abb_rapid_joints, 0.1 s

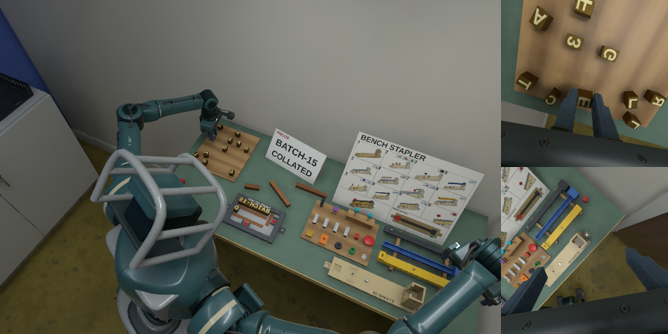R joints 125 55 -97 52 -90 102 -172, 531 -517 384, 29 -5 -96, -20 -98 0, 110. L joints 93 66 -105 78 94 -77 -49, 490 464 61, 1 0 -100, -87 -50 -1, 21. Torso joints 352. Base. Camera -37 -395 1203, 38 45 -81, 76 -65 1
T_ROB_R: MoveAbsJ [124.9,55.0,-97.4,52.4,-89.5,102.3,-172.4], vmax, fine, tool0;
T_ROB_R: g_MoveTo 110.0;
T_ROB_L: MoveAbsJ [93.2,65.7,-105.5,77.8,94.1,-77.2,-48.7], vmax, fine, tool0;
T_ROB_L: g_MoveTo 21.0;
Set_torso [352.2];
Set_base [0.0,0.0,0.0];

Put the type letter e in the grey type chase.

T_ROB_R: MoveAbsJ [124.9,54.9,-97.4,52.3,-89.5,102.3,-172.5], vmax, fine, tool0;
T_ROB_L: MoveAbsJ [97.3,66.9,-107.4,87.9,93.3,-78.6,-40.9], vmax, fine, tool0;
T_ROB_L: g_MoveTo 0.0;
Set_base [-0.1,0.2,0.0];
